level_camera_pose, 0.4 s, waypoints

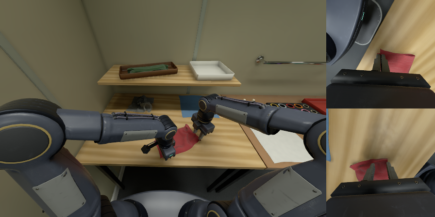R 192 508 349, 0 100 0, 43 0 -90, 34. L 7 535 248, 0 100 1, -43 -1 90, 2. Base. Head 0 42. Camera 549, 0 67 74, 100 0 0
R548627337500600500543500410034 L502634312500600501457499590002 B500500500 E500500

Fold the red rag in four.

R549631337499600500543500410034 L502634312500600501457499590004
